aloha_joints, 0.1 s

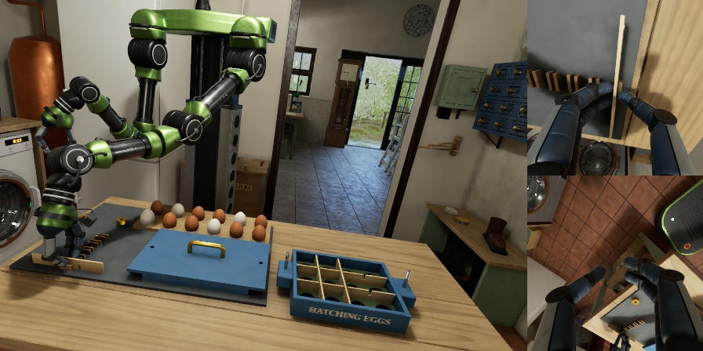R joints 5 1 137 -22 -93 -161, 467 -304 180, 11 -8 -99, -82 56 -14, 25, tips 0 -22 145, 12 20 146, -12 20 146. L joints -15 49 39 -18 -59 -146, 752 60 40, -11 -2 -99, 97 22 -11, 8, tips 0 13 145, 12 -12 146, -12 -12 147. Torso joints 599. Base. Camera 1198 645 501, -92 -25 -32, -30 95 12
[-0.267, 0.850, 0.684, -0.314, -1.022, -2.556, 0.06, 0.000, 0.013, 0.145, 0.012, -0.012, 0.146, -0.012, -0.012, 0.147, 0.084, 0.010, 2.386, -0.376, -1.620, -2.802, 0.20, 0.000, -0.022, 0.145, 0.012, 0.020, 0.146, -0.012, 0.020, 0.146, 0.599, 0.000, 0.000, 0.000]

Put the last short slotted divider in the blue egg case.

[-0.266, 0.850, 0.682, -0.314, -1.021, -2.556, 0.00, 0.000, 0.009, 0.145, 0.012, -0.007, 0.146, -0.012, -0.007, 0.147, 0.084, 0.010, 2.386, -0.376, -1.620, -2.802, 0.20, 0.000, -0.022, 0.145, 0.012, 0.021, 0.146, -0.012, 0.021, 0.146, 0.599, 0.000, 0.000, 0.000]
